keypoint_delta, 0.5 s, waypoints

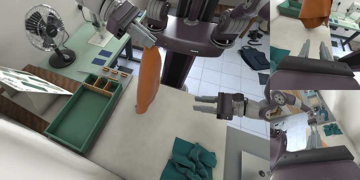R 35 251 330, 78 47 -41, -46 1 -89, 2. L 244 514 258, -84 42 34, 37 -1 93, 35. Base. Camera 657, -3 84 54, 100 4 0

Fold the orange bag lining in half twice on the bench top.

R503525501496501491499501499 L502503509493498493497498491
